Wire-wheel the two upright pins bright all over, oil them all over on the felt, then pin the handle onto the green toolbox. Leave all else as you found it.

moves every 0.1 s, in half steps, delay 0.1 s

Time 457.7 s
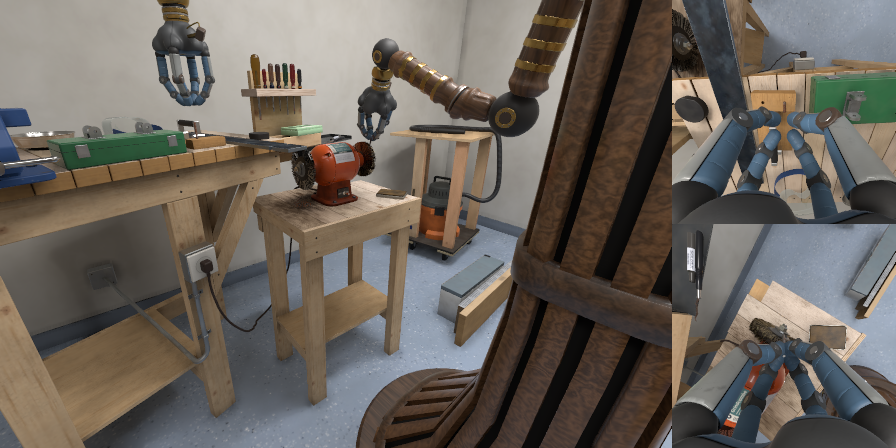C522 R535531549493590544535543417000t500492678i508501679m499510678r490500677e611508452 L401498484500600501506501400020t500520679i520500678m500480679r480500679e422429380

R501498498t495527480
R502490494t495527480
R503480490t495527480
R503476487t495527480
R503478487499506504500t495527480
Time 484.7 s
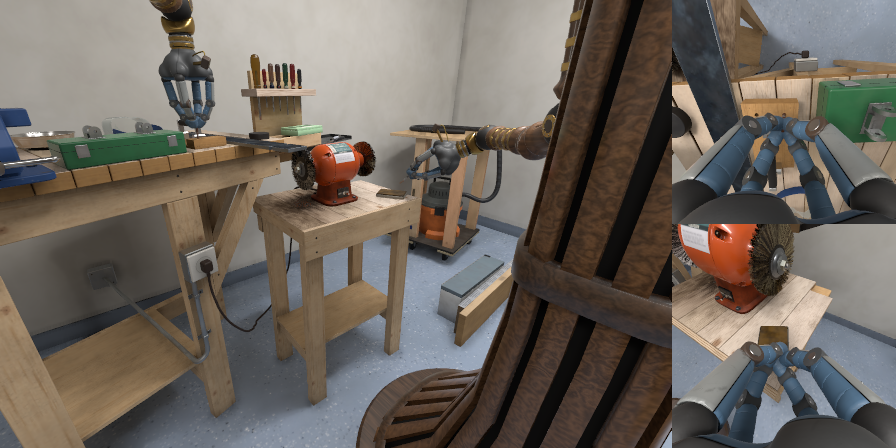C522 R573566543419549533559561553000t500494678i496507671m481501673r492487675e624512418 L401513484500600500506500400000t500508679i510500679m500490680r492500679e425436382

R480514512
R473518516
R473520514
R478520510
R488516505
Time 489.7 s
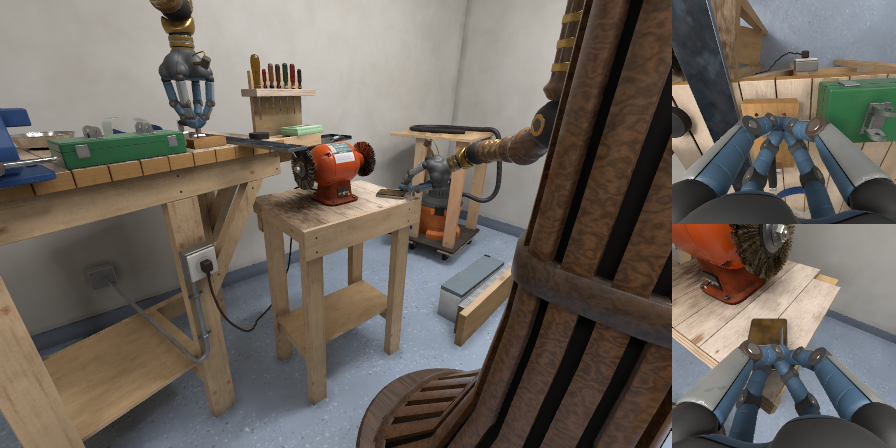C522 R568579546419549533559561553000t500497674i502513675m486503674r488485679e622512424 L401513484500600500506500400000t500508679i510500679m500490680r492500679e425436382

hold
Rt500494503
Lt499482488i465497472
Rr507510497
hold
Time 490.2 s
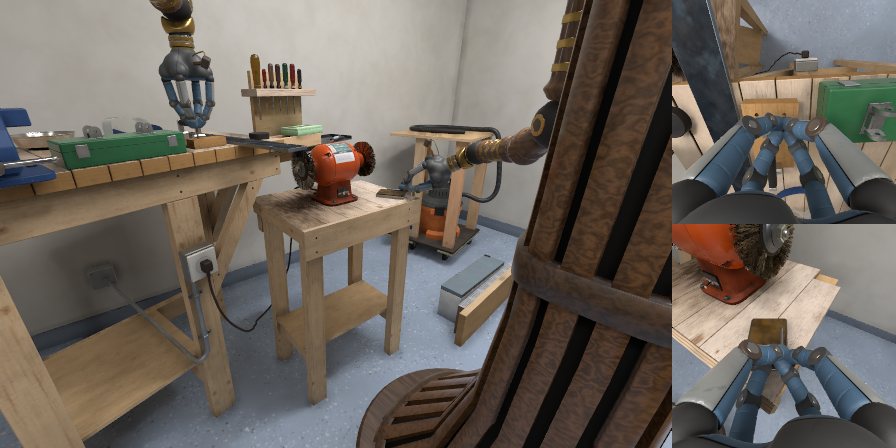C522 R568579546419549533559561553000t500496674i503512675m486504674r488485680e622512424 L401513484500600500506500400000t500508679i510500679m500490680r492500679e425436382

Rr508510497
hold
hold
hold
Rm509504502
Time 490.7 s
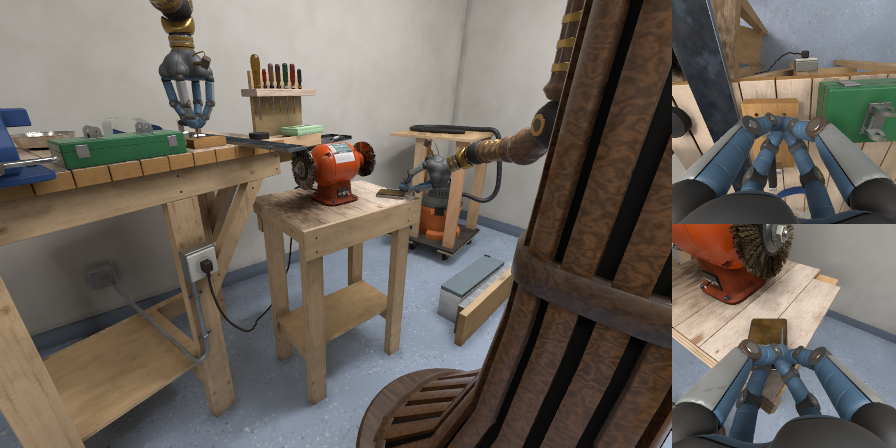C522 R568579546419549533559561553000t500496674i503512675m486504674r488485680e622512424 L401513484500600500506500400000t500508679i510500679m500490679r492500679e425436382

hold
hold
Rr509510497
hold
hold
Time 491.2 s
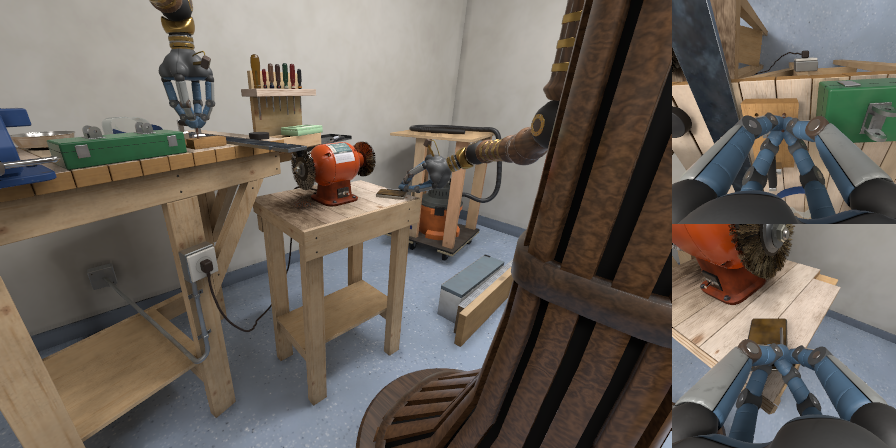C522 R568579546419549533559561553000t500496674i504512675m487505674r488485680e622512424 L401513484500600500506500400000t500508679i510500679m500490679r492500679e425436382

hold
R503494500 L501492498
R504488498 L501484498
R507482495m508502502 L503476497
R511478493t500494502i500499500m505502502r509507496 L503470497
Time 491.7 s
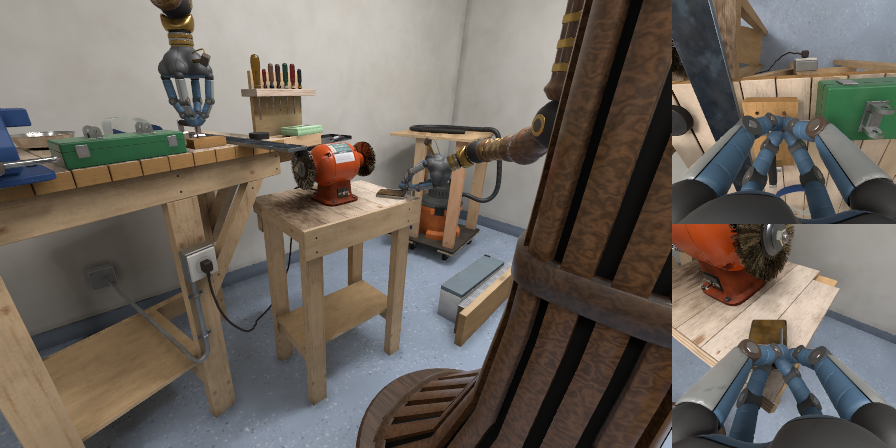C522 R569577546419549533559561553000t500496674i504512676m488506675r487485680e622512424 L401511484500600500506500400000t500508679i510500679m500490679r492500679e425435382

R516476493t500489503i505499501m505507503r505507497 L501464498
R523480491t500479504i515499503m505518504r495507498 L503458500
R526482488t500474505i522499503m504524504r488508499 L503448500
R527482486t500477505i519499502m503521503r489506499 L506442500e492466506
R524478487506494500500t500490501i512495501m504512501r491506500 L519446506e495470509
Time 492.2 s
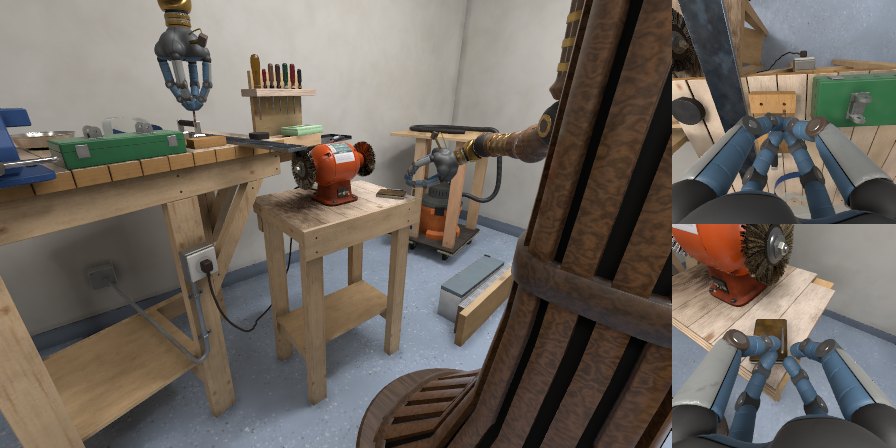C522 R574572544420549533559561553029t500475678i519511678m492523678r481491679e624512420 L401500484500600500506500400000t500508679i510500679m500490679r492500679e423431382

R520474483515488497500t500501500i499494500m505499500r501505500 L535456514501502498500
R508466475529476496500t500506500i496494500m504497500r504505500 L565480532504504498500t499480487i463497470m502542465r534497474
R499458470546464495500t500508500i496496500r505503500 L590500545504506498500t499482489i465496472m502540467r532497476
R490450465561454494500t500502500i497497500m502497500 L605510553504506498500t499482489e522516542
R484444463570448494500t500503500m501496500r501502500 L609512554505506497500t499482489e522514545
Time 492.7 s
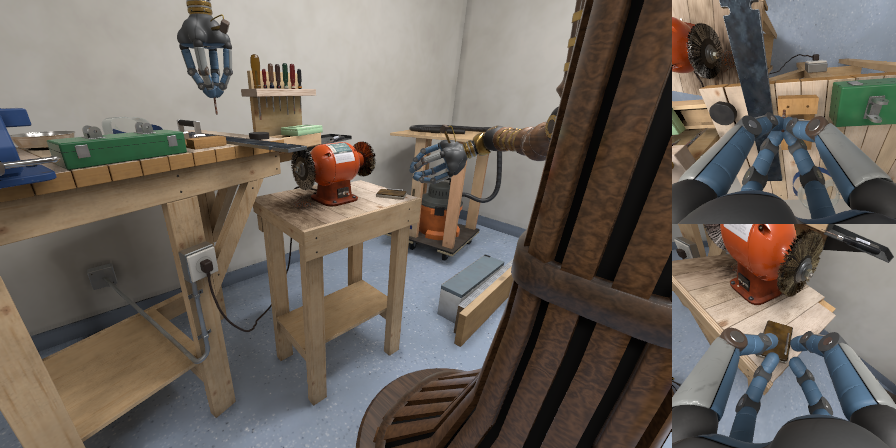C522 R576562537415544528547539579032t500476679i523504679m498527679r479497679e625512416 L418493493501600503503503400000t500509679i510500679m500490679r492500679e424429385

R481442460578448498500t500503500i498498500m501496500 L609514554507506498500e525518545
R480442459581448501500m501495500 L609516554507506498500t499480487i463496470m502542465r534497474e529520549
R480442459582452502500t500501499i496499498m501496498r504501498 L608514552507506498500t499482488i465496472m502540467r532497476e533518551
R480442459583454505500t500508496i485499493m501486493r514501493 L608514552507506498500e534516553
R479442456583458508500t500501499i497499498m500496498r504501498 L608514552507506498500t499482489e537514555
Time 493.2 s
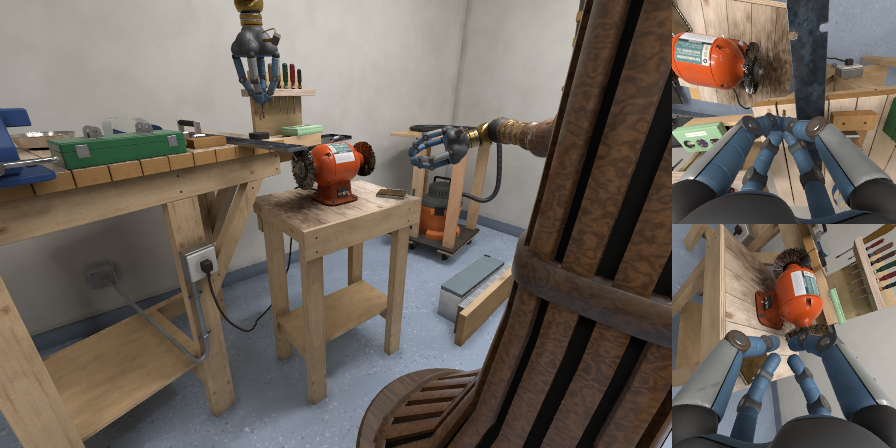C522 R570546526406531513503467594023t500478678i519501678m499521678r482499678e627511413 L448498508503600508497508400000t500509679i510500679m500490679r492500679e431434398

R478440458585460512500t500507497i491499495m500490495r509500495 L608514552507506498500t499482489e541516556
R480442459586462513500t500510495i487499492m500485492r513501492 L609514551507506498500t499482489e544514556
R480442459586466516500t500513493i484499490m501482489r516500489 L609514551507506498500m502540468e547512559
R480442459588470520500t500509495i488500493m500486492r512501492 L608514552507506498500t499478486i461497468m502543463r535497472e552510560
R478442458588472523500t500493504i511501506m501509505r489500505 L606512551507506498500t499480487i463496470m502541465r534497474e554508557
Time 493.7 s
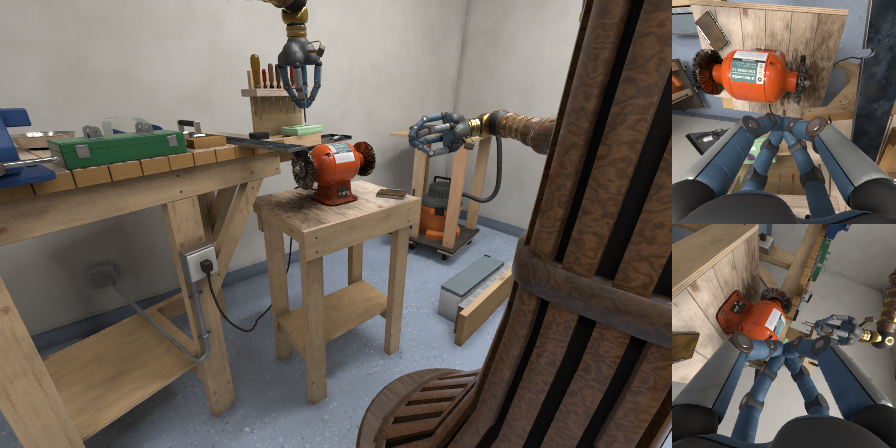C522 R564529514401515498485408536005t500487675i509499673m500511674r491499673e628511412 L479502524505599513492513401000t500509679i510500679m500490679r492500679e443437413

R479442456587474524500m501510505r488500506 L606512551508508499500t499477484i460497465m502545460r537497470e557506556
R479442456587478527500 L606514551508506499500t499474482i457497460m502548455r541497465e561506557
R478442458588482530500 L608514552507506498500t499473481i455497458m502549453r542498463e567506554
R478442458588484533500i502500501 L606512551507506498500t499473481m502549454e570502554
R478442458588486535500r500501500 L606514551510506498500t499473481e572500554
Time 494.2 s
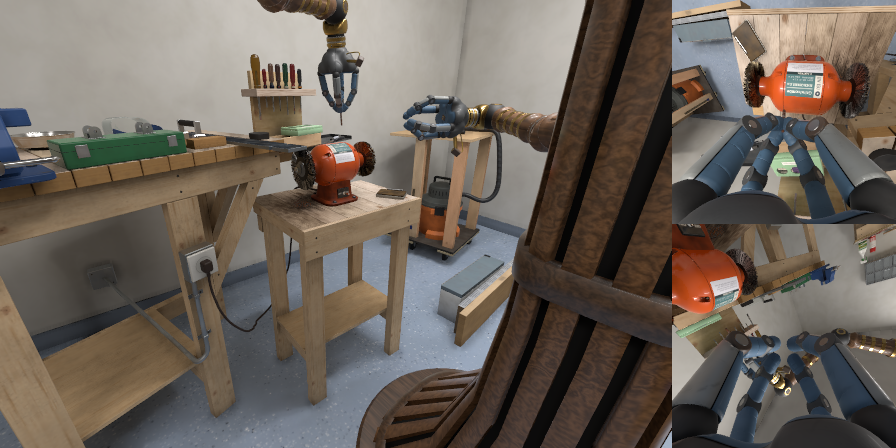C522 R558511501402497481513417445021t500480679i520500679m501520678r480499679e628511410 L512507541507598518485519403000t500508679i510500678m500490679r492500679e464438433

R480444459582490536500t500501500m499499500 L602512550508506499500
R484454466565494532500 L583508539507504498500
R489468475546496523500 L559506526506502500500
R492484485524498512500 L529502512506502500500
Lt499476483i458496462m502546458r540497467
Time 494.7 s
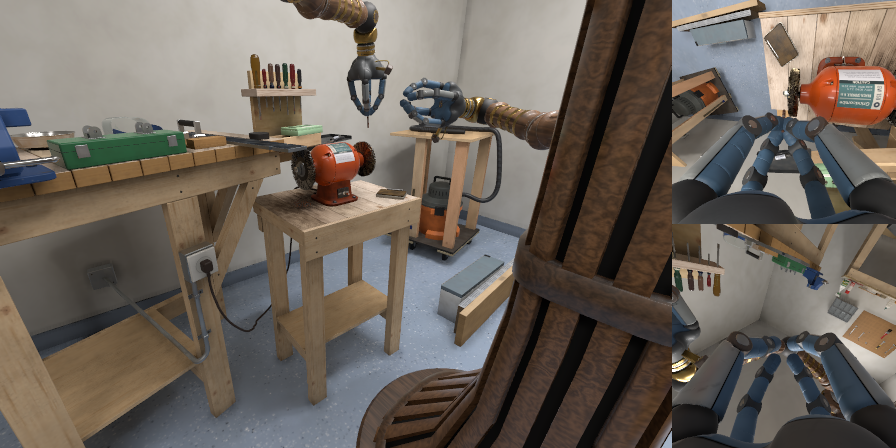C522 R554500493405487471532463413019t500481679i520500679m500520678r480500679e628511409 L532510551508597523482524405000t500508679i510500678m500490679r492500679e479438442

Lt499479486i461496467m502543463r536497472
R500498497 Lt499482489i465496473m502539469r531497477
Lt499482489m502540468
Lt499482489i465496472m502540467
L498498496
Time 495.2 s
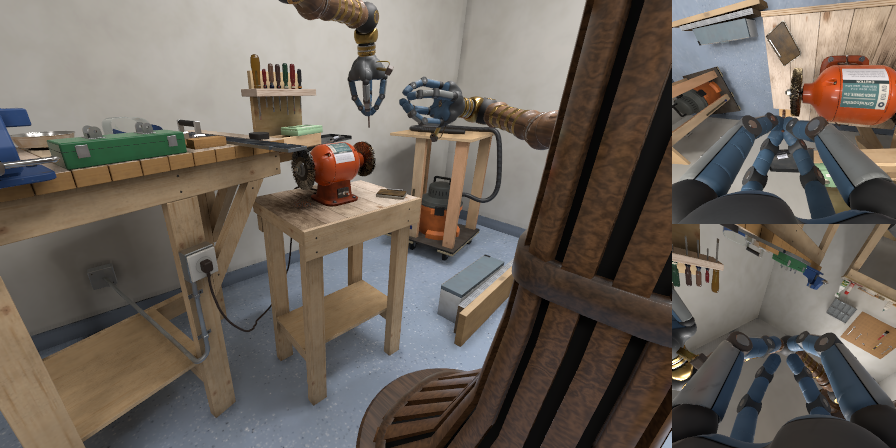C522 R554500493405486471532462413019t500481679i520500679m500520678r480500679e628511409 L532510551509597523482525405000t500509679i510500679m500490679r492500679e478439442

R498498496 L495498493
R497498495
hold
hold
hold
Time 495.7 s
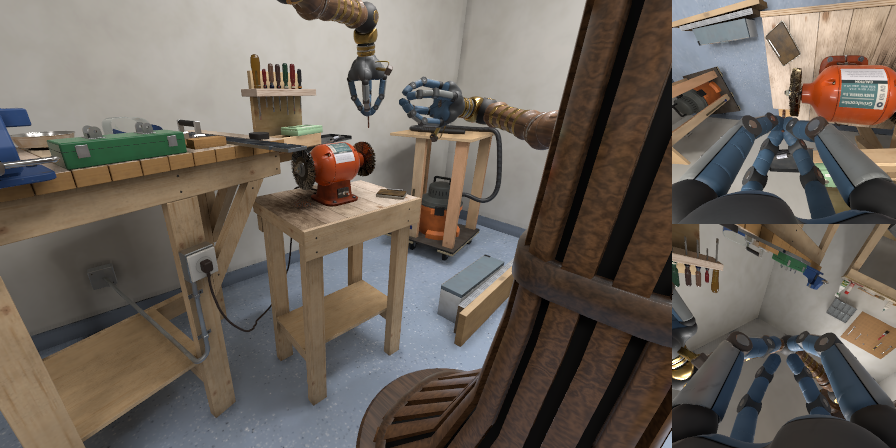C522 R554500493405486471532462413019t500481679i520500679m500520678r480500679e628511409 L531510551509597524482525405000t500509679i510500679m500490679r492500679e478439441

hold
hold
hold
hold
hold
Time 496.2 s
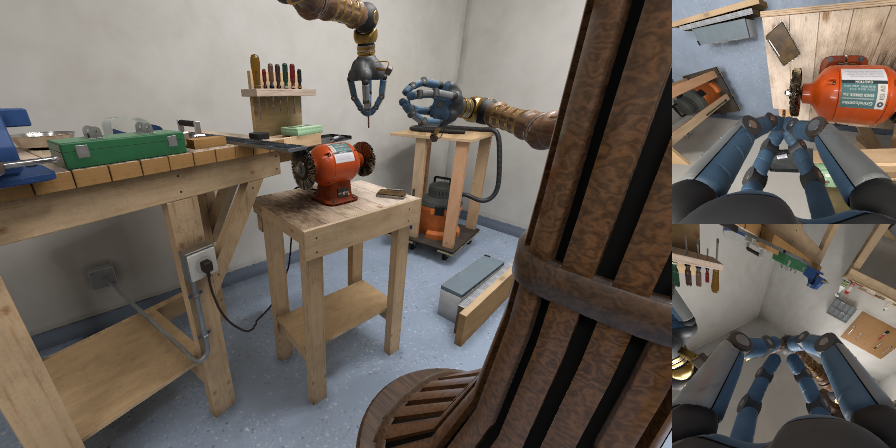C522 R554500493405486471532462413019t500481679i520500679m500520678r480500679e628511409 L531510551509597523482525405000t500509679i510500679m500490679r492500679e478439441

hold
hold
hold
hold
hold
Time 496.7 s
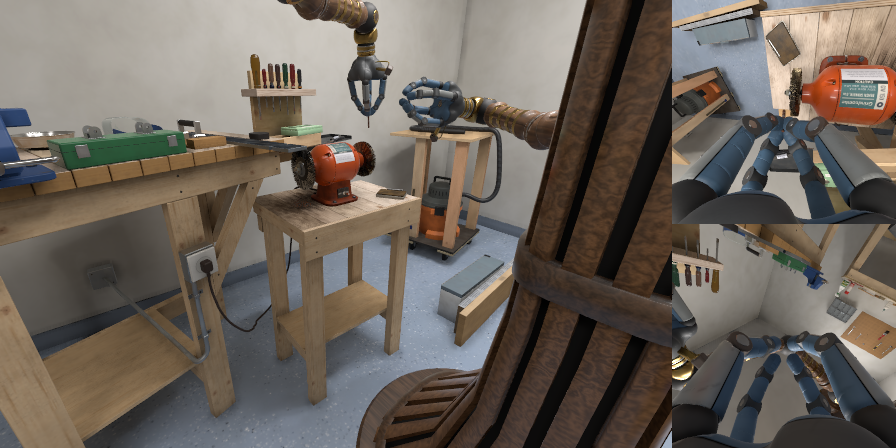C522 R554500493405486471532462413019t500481679i520500679m500520678r480500679e628511409 L531510551509597523482525405000t500509679i510500679m500490679r492500679e478439441

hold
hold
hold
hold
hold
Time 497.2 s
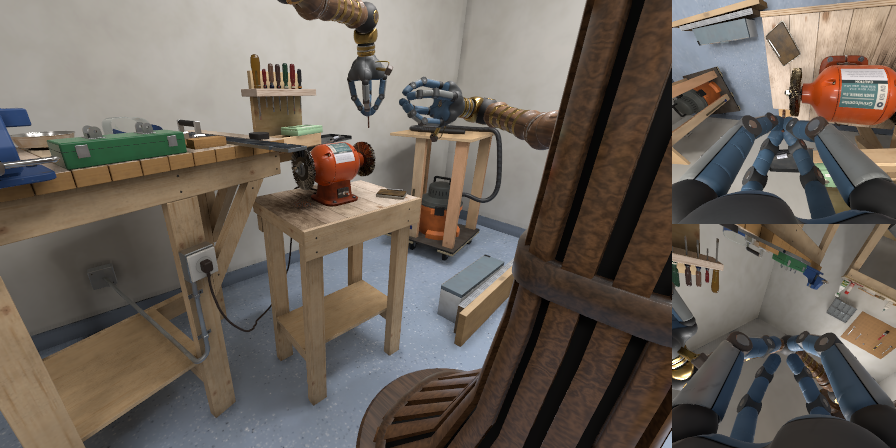C522 R554500493405486471532462413019t500481679i520500679m500520678r480500679e628511409 L531510551509597523482525405000t500509679i510500679m500490679r492500679e478439441

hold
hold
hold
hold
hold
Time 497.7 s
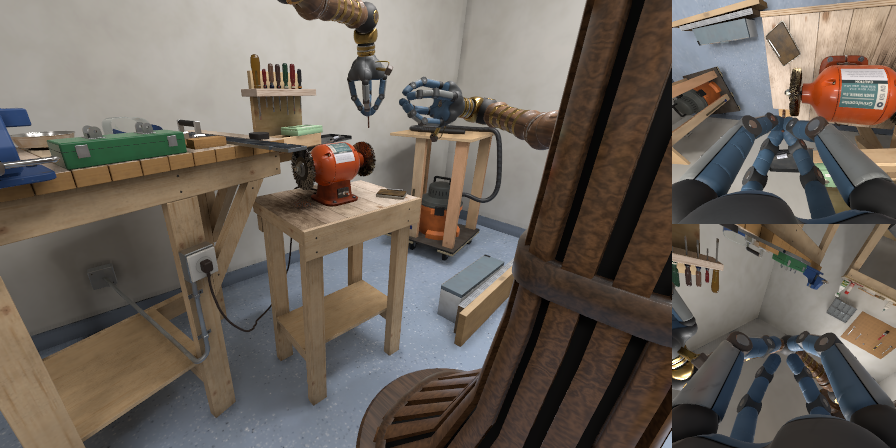C522 R554500493405486471532462413019t500481679i520500679m500520678r480500679e628511409 L531510551509597523482525405000t500509679i510500679m500490679r492500679e478439441

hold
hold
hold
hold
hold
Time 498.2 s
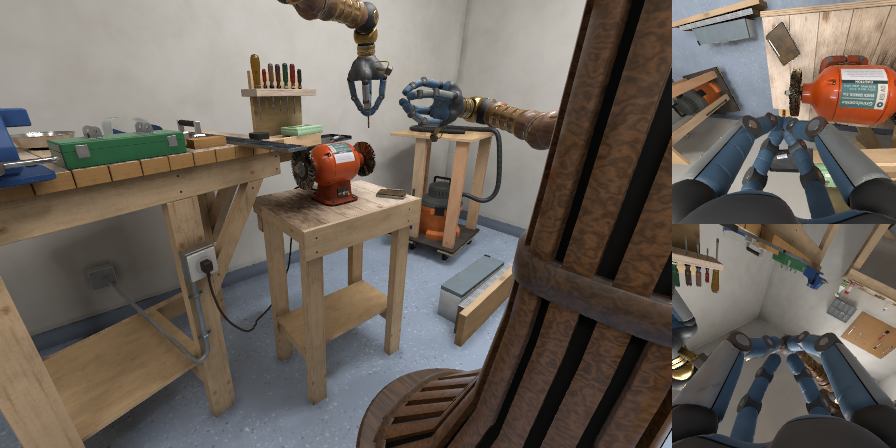C522 R554500493405486471532462413019t500481679i520500679m500520678r480500679e628511409 L531510551509597523482525405000t500509679i510500679m500490679r492500679e478439441

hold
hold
L500502497500520506500
L498506499504542511500e504486508
L500510500505564515500t499480487i463495470m502542465r533497475
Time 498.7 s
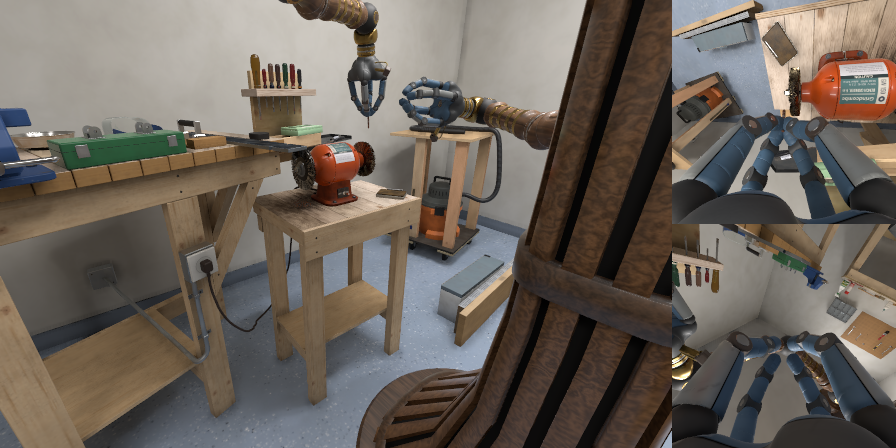C522 R554500493405486471532462413019t500481679i520500679m500520678r480500679e628511409 L531511551508597523471524408000t500509679i510500679m500490679r492500679e478439441

L502514501507580519500t499475483i458496463m502546458r539498468
L503516500509586521500t499472480i455496458m502549453r542498464
L500516500509588521500t499473480e505488507
L499514502509590521500t499473480m502548454e506488508
L500514500509590521500e508490509
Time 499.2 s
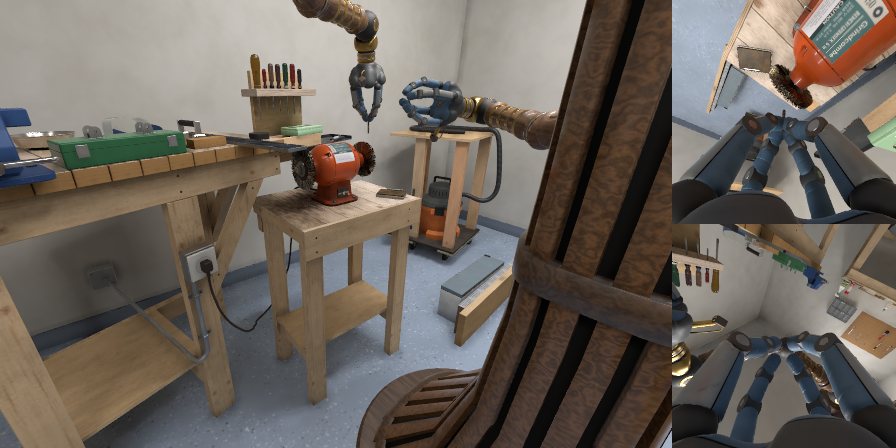C522 R554500493405486471532462413019t500481679i520500679m500520678r480500679e628510409 L531515552508597523411518458000t500508679i510500679m500490679r492500679e478436443

L500516500509588521500e508494506
L502516501509588521500e510496506
L501518498507590522500e512494508
L500516500509590521500e512494508
L500514500509588521500e512496508
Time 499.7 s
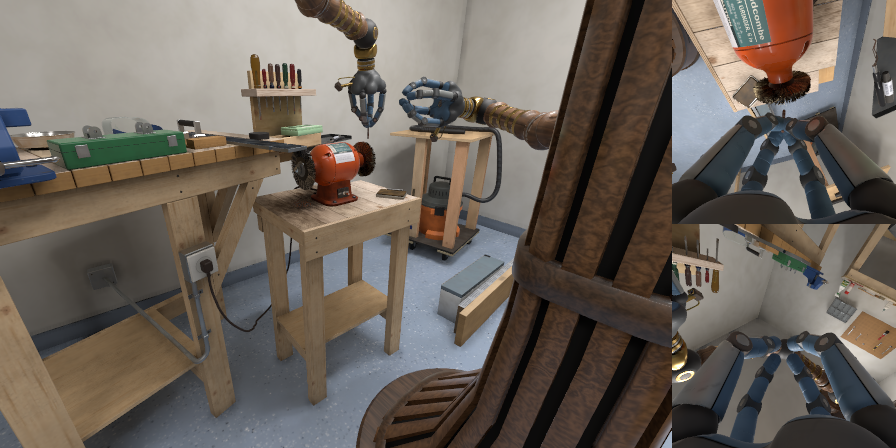C522 R554500493405486471532462413019t500481679i520500679m500520678r480500679e628511409 L532521553509597523410498543000t500508679i510500679m500490679r492500679e480433444

L503514500509588521500e513498506
L500516500510588522500e512500508
L500516500510588522500e513500509
L498516499509584521500e512494508
L498512499507572516500e512492508
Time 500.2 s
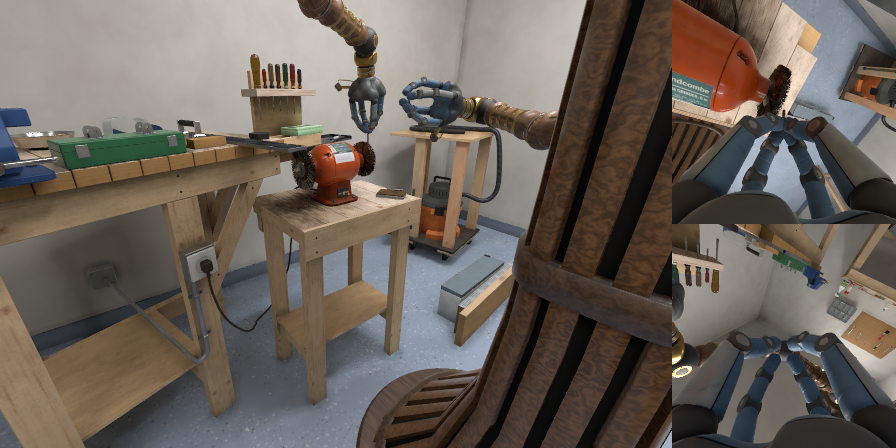C522 R554500493405486471532462413019t500481679i520500679m500520678r480500679e628511409 L532526554509597523475480595000t500508679i510500679m500490679r492500679e482432446

L495506496505554512500t499474481e506496505
L494502492502528507500
L492498491
L494496492t499475482i456496460m502548456r540497466
L495496493498484496500t499480487i462495468m503542465r534497474e499516492
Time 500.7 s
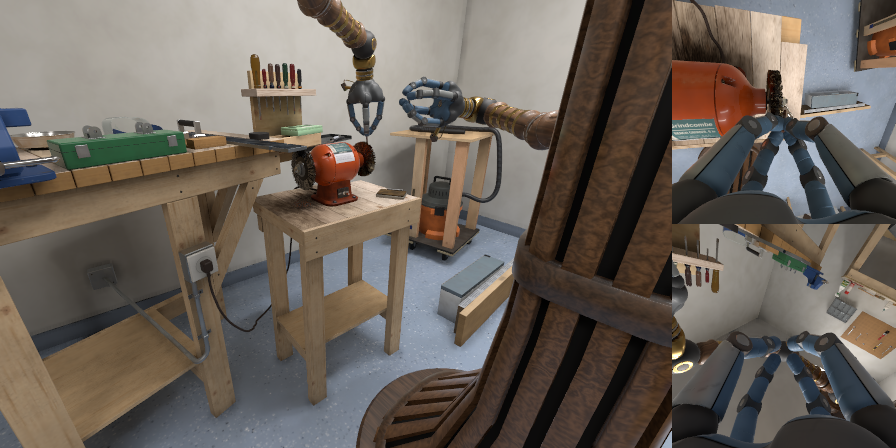C522 R554500493405486471532462413019t500481679i520500679m500520678r480500679e628511409 L531528554509597523509476597000t500508679i510500679m500490679r492500679e481431446

L498496496496446486500t499480486m503542464e507552485
L498500496493416481500t499475483i457496461m502547457r540497467e519580477
L498500496491406479500t499473481i455496458m502550452r542497464e528582476
L498500496491406479500t499473481m502549453
L497500497491408479500t499474481m502549454
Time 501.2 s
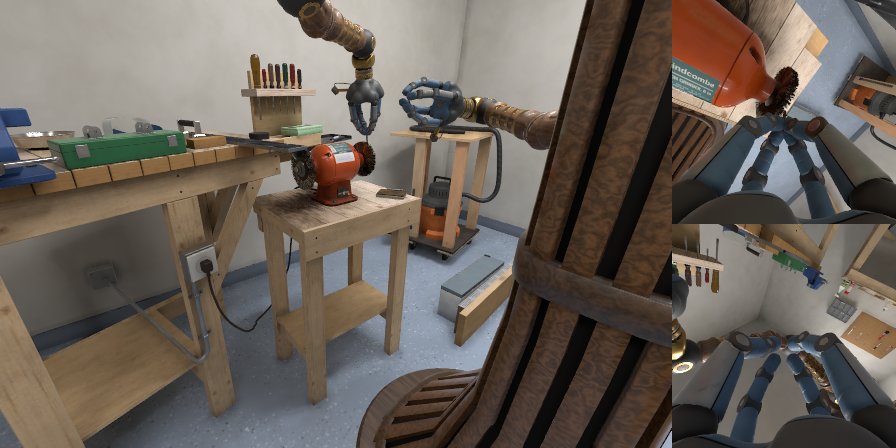C522 R554500493405486471532462413019t500481679i520500679m500520678r480500679e628511409 L531527553510597523446486583000t500508679i510500679m500490679r492500679e484445441

L497498497493408481500t499474481
L498500496493406481500
L498500496491406479500
L500498497493406478500
L500498497493404478500
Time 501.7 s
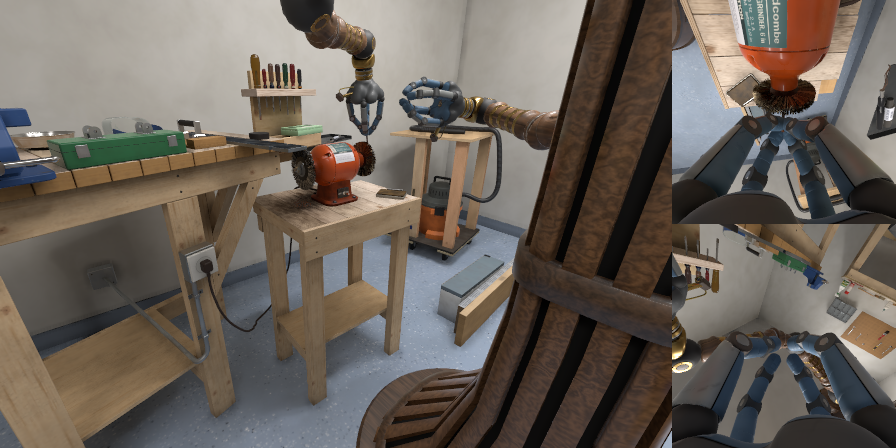C522 R554500493405486471532462413019t500481679i520500679m500520678r480500679e628511409 L530527553509597523401507509000t500508679i510500679m500490679r492500679e487452439

L498498496490404478500e517508501
L498498496490404478500
L497498497491404479500
L498500496493406478500
L498498496493406478500
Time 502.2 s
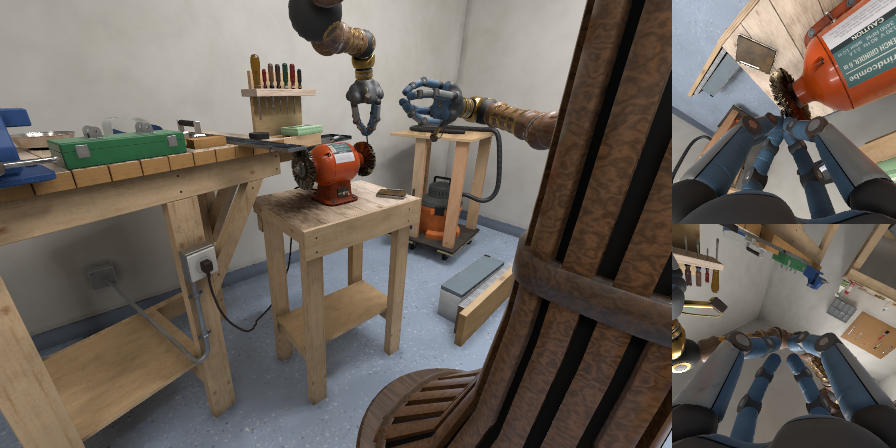C522 R554500493405486471532462413019t500481679i520500679m500520678r480500679e628511409 L530528554509597523437523426000t500508679i510500678m500490679r492500679e491457438

L498498496491404479500e517508501
L500498497491404479500
L500498497493406478500
L498498496493406478500
L498496496491404479500
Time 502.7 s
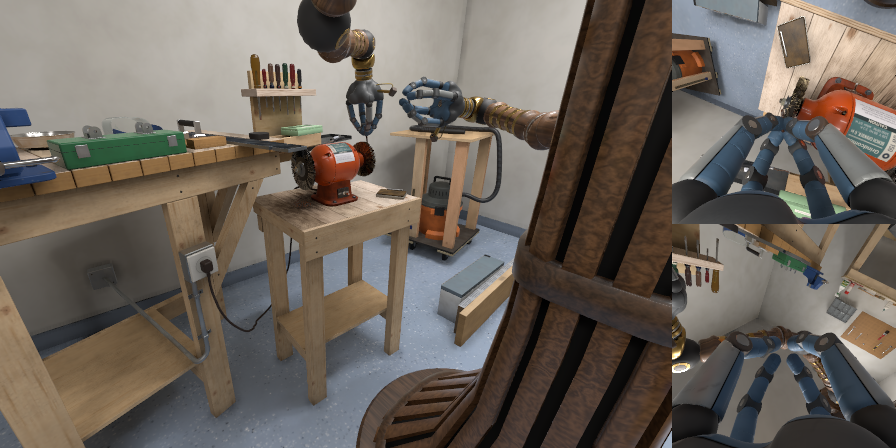C522 R554500493405486471532462413019t500481679i520500679m500520678r480500679e628511409 L530528553509597523526520406000t500508679i510500678m500490679r492500679e495462436

L500498497490404478500e520504501
L500500497493404478500
L500498497493404478500
L500498494493406478500
L500498494491406479500
